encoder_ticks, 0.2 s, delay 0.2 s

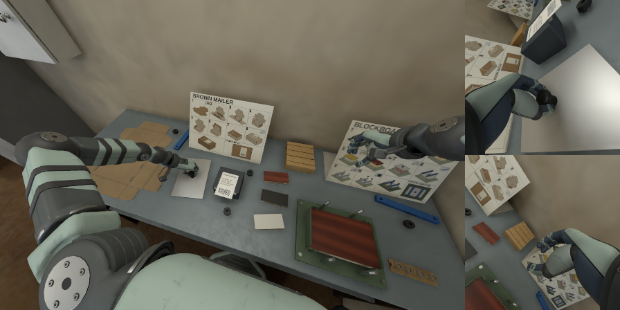R joints 157 50 44 120 56 -9 -33, 475 -233 346, -1 0 -100, 98 18 -1, 33, tips 13 16 105, 20 62 105, 5 62 106, -8 34 55. L joints 110 65 24 98 8 -19 -112, 439 330 27, 1 0 -100, -53 85 -1, 14, tips 13 -25 104, 20 -54 106, 5 -50 104, -8 -34 51. Torso joints 821. Base. Head 17 53. Camera 126 23 696, 58 18 -80, 29 -96 0
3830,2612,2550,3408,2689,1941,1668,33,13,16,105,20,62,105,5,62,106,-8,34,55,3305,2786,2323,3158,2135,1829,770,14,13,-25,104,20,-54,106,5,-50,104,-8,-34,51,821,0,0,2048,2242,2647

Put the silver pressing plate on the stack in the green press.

3833,2616,2549,3413,2691,1943,1668,34,13,16,105,20,62,105,5,62,106,-8,34,55,3430,2817,2313,3206,2250,1798,748,0,14,-42,98,19,-42,102,4,-47,102,-8,-35,48,821,0,0,2048,2241,2647
